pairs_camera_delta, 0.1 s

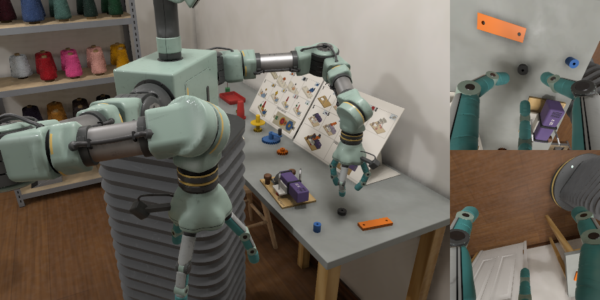R -34 182 637, 3 90 44, 36 -42 83, 142, tips 0 -82 147, 71 41 147, -71 41 147. L 361 109 1172, 3 90 44, -50 40 -77, 54, tips 0 35 147, 30 -18 147, -30 -17 147. Base. Camera 732, -3 -90 -44

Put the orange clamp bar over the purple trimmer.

R: position x=-1 y=-1 z=+1 rotation rx=-0.1 ry=+0.0 rz=+0.0 | L: position x=+18 y=+13 z=-2 rotation rx=-0.2 ry=-8.1 rz=-3.9 grip=+1 thumb thumb_x=+0 thumb_y=+0 thumb_z=+0 index index_x=+0 index_y=+0 index_z=+0 middle middle_x=-1 middle_y=+0 middle_z=+0 | base forward=+0 left=+0 turn_left=+0.0
